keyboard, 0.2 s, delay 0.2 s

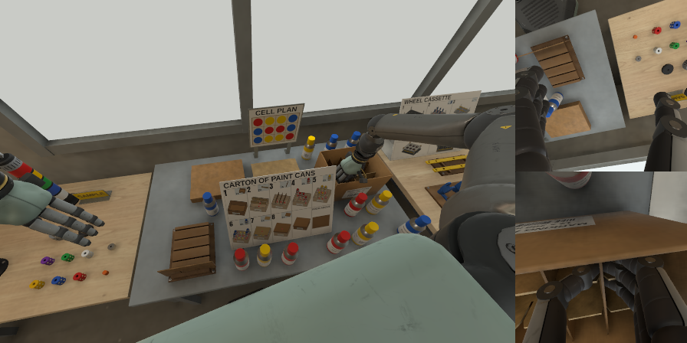R 375 715 496, -12 99 -3, -98 -13 -17, 0, tips 0 -9 144, 23 6 147, 0 7 146, -23 7 146. L -450 430 173, 0 100 -1, -98 1 18, 126, tips 0 76 145, 23 -74 147, 0 -74 147, -23 -74 147. Base. Camera 805, 0 79 61, 100 0 0

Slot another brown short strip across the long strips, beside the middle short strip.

R> z2 thumb 0 -1 1 index 0 1 0 middle 0 1 0 ring 0 1 0
